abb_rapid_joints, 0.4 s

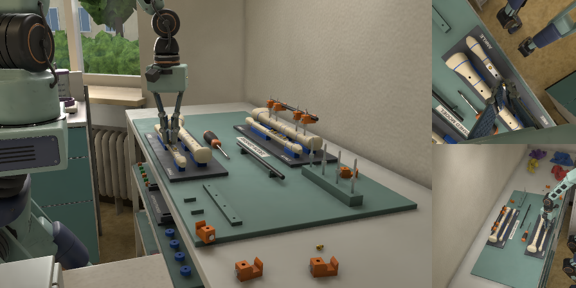R joints -60 25 -44 134 32 32 104, 347 121 78, 0 0 -100, -92 39 0, 8. Torso joints 347. Base. Camera 130 -842 357, 32 90 -29, 94 -34 0
MoveAbsJ [-59.9,24.5,-43.5,133.9,32.5,32.0,103.8], vmax, fine, tool0;
g_MoveTo 8.2;
Set_torso [347.3];
Set_base [0.0,0.0,0.0];

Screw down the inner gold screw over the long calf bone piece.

MoveAbsJ [-63.2,26.1,-47.4,133.8,36.1,33.2,117.8], vmax, fine, tool0;
g_MoveTo 16.3;
Set_base [-0.1,0.1,0.0];
